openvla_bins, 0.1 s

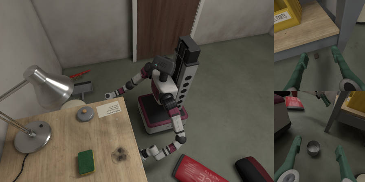R -205 242 1683, 37 91 -16, -91 33 -26, 100. L -44 568 1414, -83 47 29, -22 -76 61, 70. Camera 1690, 1 -63 -78

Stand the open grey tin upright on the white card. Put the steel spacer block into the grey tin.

128 128 128 128 128 128 255 129 141 126 128 126 121 178
